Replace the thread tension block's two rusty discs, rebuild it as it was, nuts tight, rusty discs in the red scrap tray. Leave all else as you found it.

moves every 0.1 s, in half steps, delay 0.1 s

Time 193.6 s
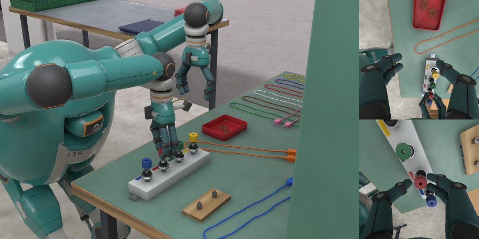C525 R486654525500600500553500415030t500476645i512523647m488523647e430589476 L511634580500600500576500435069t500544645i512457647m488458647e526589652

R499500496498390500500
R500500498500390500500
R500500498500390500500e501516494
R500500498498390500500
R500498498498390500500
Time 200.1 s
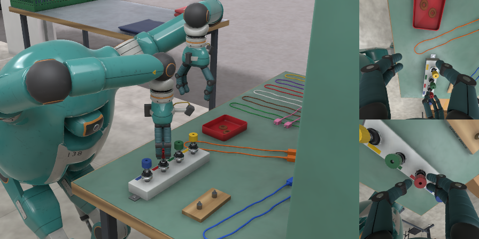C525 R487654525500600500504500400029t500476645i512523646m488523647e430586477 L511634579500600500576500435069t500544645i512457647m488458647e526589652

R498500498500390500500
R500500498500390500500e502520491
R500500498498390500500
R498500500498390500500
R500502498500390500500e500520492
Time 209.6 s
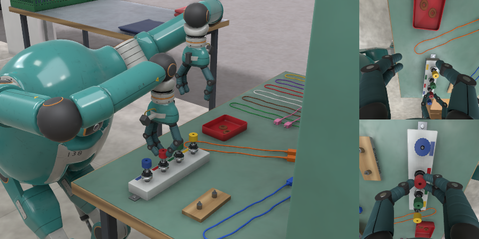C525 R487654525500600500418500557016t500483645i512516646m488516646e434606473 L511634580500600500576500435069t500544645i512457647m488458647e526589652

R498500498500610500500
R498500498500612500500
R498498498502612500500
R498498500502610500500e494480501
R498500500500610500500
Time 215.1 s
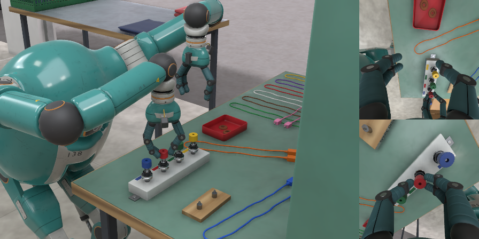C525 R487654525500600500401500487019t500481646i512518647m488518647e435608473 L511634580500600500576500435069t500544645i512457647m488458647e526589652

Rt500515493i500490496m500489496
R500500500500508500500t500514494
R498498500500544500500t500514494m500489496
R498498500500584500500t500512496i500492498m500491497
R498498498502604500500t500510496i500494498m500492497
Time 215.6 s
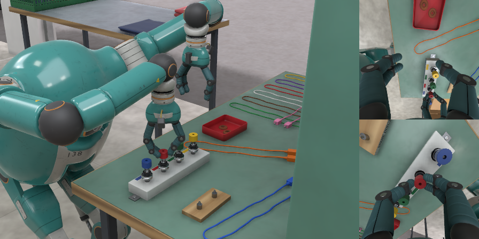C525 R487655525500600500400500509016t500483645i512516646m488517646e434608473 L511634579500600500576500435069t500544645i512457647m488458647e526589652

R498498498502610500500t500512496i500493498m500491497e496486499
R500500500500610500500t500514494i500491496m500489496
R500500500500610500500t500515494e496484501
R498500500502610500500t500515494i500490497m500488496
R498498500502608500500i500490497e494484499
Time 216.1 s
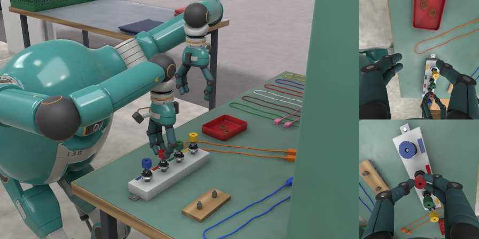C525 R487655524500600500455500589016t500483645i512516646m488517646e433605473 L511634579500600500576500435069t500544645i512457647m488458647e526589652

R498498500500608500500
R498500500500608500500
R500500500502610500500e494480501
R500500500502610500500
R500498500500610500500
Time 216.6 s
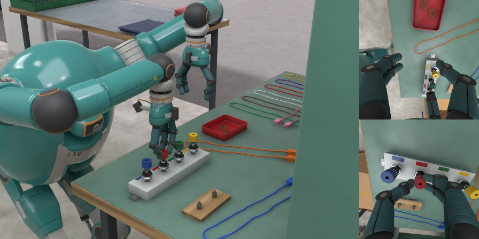C525 R486655524500600500552500586016t500483645i512516646m488517646e432601473 L511634580500600500576500435069t500544645i512457647m488458647e526590652

R500500500502608500500 L500500500
R500500500502608500500e494478503
R500498500500610500500
R500500502500610502500
R500500502502610500500t500513495i500491497
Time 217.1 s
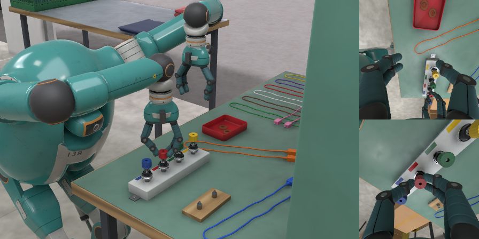C525 R486655525500600500600500501016t500484645i512516646m488518646e431596474 L511634580500600500576500435069t500544645i512457647m488458647e526589652

R500500500502608500500t500511496i500493497m500490496e495478505
R500500500500608500500t500508497i500495498m500491497
R500498502500610502500t500510497i500494498m500490497
R500500500502610500500t500511496i500494498m500489496
R500500500502610500500t500512496i500493498m500488496e496476509
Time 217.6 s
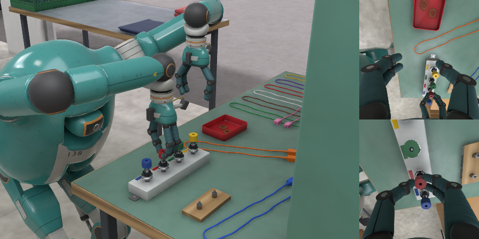C525 R487655525500600500563500422015t500484645i512515646m488518646e431591476 L511634580500600500576500435069t500544645i512457647m488458647e526589652

R500500498500602502500t500511496i500495498
R498500498500564502500t500510496m500489496
R498500498500526500500t500508497i500497499m500490497
Ri500498499
Rt500507497m500491497
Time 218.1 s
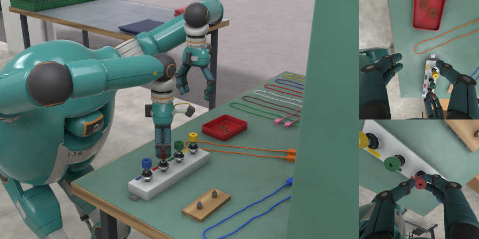C525 R487655525501600500498500400015t500484645i512514646m488518646e430588477 L511634580500600500576500435069t500544645i512457647m488458647e526589652

R496500501500504500500i500499499
R496500501500524502500
R496500499500540502500
R496500499500532502500t500509497i500498500m500489497
Rt500510496i500499500m500487496
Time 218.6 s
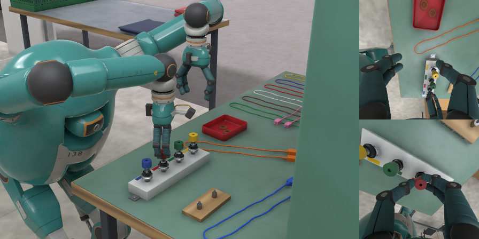C525 R488655525501600500483500401015t500484645i512513645m488519647e430587477 L511634579500600500576500435069t500544645i512457647m488458647e526589652

hold
R492500501m500486495
Rt500507498m500490497
Rt500502499m500497499
Rt500499500i500501500m500501500
Rt500498500i500503500m500502500
Rt500497500i500504500m500503500
Rt500496500i500506500m500504500
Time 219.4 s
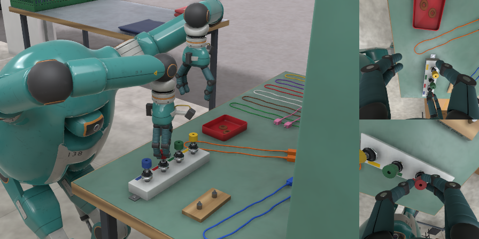C525 R488655525501600500477500403017t500482645i512512645m488521647e430587478 L511634579500600500576500435069t500544645i512457647m488458647e526589652

Rt500495500i500510501m500504500
Ri500512502m500501500
Ri500512502m500499500
Ri500507501
Ri500501500
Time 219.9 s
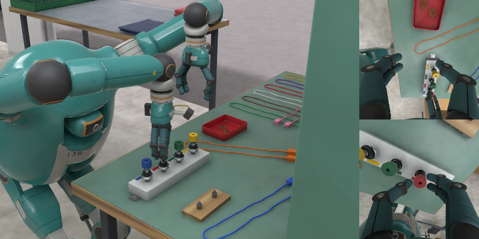C525 R487655525500600500477500403029t500477645i512523646m488524647e430587477 L511634579500600500576500435069t500544645i512457647m488458647e526589652

Ri500498500
R500498500t500496500i500501500m500503500
R500484500i500501500
R498468500t500495500i500503500m500504500
R489450498500492498500t500489500i500510500m500511500
R478440494500484498500t500483500i500517500m500518500e473470497
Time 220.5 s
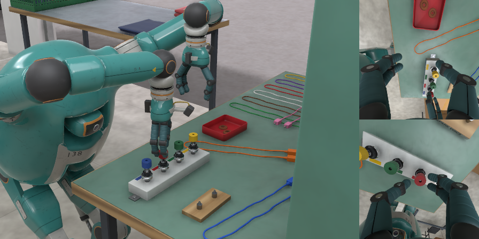C525 R487652525500600500477500403034t500474645i512526647m488525647e429585478 L511634579500600500576500435069t500544645i512457647m488458647e526589652

R462450493500474500500t500485500
R451466491498466500500
R447476488498462500500
R446478486500460502500
R447478488500460502500
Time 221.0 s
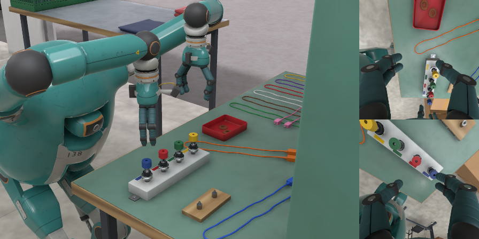C525 R478640523501600500499500400068t500457645i512542647m488542647e420580474 L511634580500600500576500435069t500544645i512457647m488458647e526589652

R447476488500462500500
R449478489500464500500
R453480488498466502500
R462484493498474502500
R473488495500482500500e476496492
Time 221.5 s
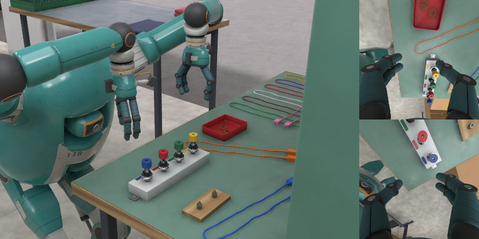C525 R463633520501600500537500407069t500456645i512542647m488543647e409581468 L511634579500600500576500435069t500544645i512457647m488458647e526589652

R485494497500490500500e485494497
hold
hold
hold
hold
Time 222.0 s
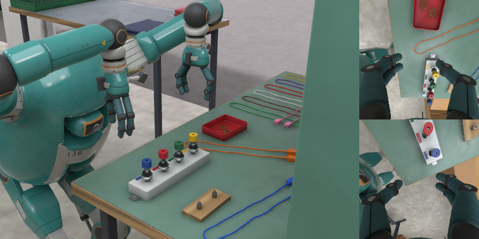C525 R459632519501600500545499411069t500456645i512542647m488543647e406580467 L511634580500600500576500435069t500544645i512457647m488458647e526589652

hold
hold
hold
hold
hold
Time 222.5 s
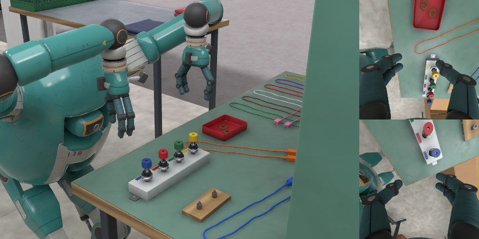C525 R459632519500600500545500411069t500456645i512542647m488543647e406580467 L511634580500600500576500435069t500544645i512457647m488458647e526589652

hold
hold
hold
hold
hold
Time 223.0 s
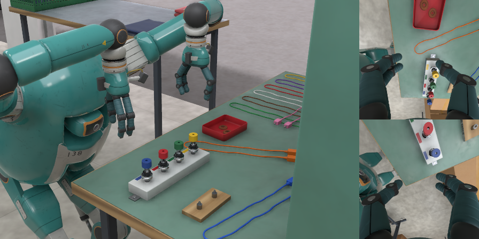C525 R459632519500600500545500411069t500456645i512542647m488543647e406580467 L511634580500600500576500435069t500544645i512457647m488458647e526589652

done
